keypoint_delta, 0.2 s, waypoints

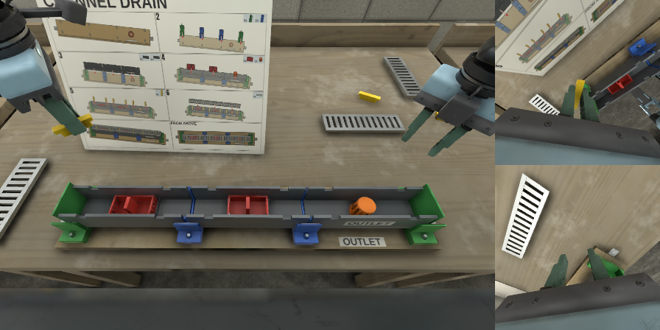R 323 315 264, -3 100 -3, 71 0 -71, 39. L -275 253 251, 0 100 1, 57 1 -82, 11. Base. Head 0 56. Camera 414, 0 83 56, 100 0 0

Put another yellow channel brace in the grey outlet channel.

R521503519514501512500500500 L525505486500500505499500492 E499500
